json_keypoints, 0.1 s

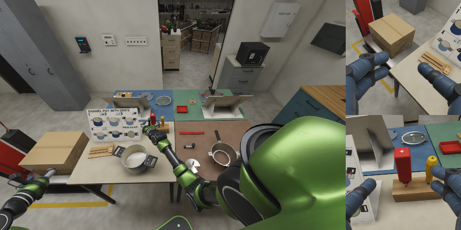R 722 -206 1144, 81 -41 -41, -46 -89 -2, 75, tips 0 -47 145, 12 45 146, -12 46 147. L 568 371 1264, 81 22 -54, 26 -96 0, 40, tips 0 29 145, 12 -28 147, -12 -28 146. Base. Camera 104 -40 1848, 61 -35 -71, -50 -87 0
{"right": {"points": [624.7, -156.5, 1194.0, 744.0, -163.2, 1145.1, 700.6, -247.9, 1143.5], "thumb": [0.0, -47.0, 145.4], "index": [11.5, 45.1, 146.5], "middle": [-11.5, 45.5, 146.9]}, "left": {"points": [469.9, 344.3, 1328.0, 575.5, 342.2, 1263.6, 559.8, 399.7, 1263.7], "thumb": [0.0, 28.8, 145.4], "index": [11.5, -27.9, 146.7], "middle": [-11.5, -28.0, 146.4]}, "base": [0.0, 0.0, 0.000]}

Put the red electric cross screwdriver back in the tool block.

{"done": true}
